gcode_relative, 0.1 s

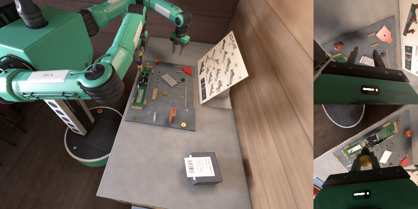R 418 179 232, -1 0 -100, 13 99 0, 28. L 585 424 144, 1 0 -100, 94 -35 1, 47. Base. Camera 694 -435 716, -15 57 -81, 95 31 4

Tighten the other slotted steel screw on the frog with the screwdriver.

T1 G91 G1 X-0.2 Y-0.3 Z-2.2 A0.1 B-0.2 C-0.9 S0.2
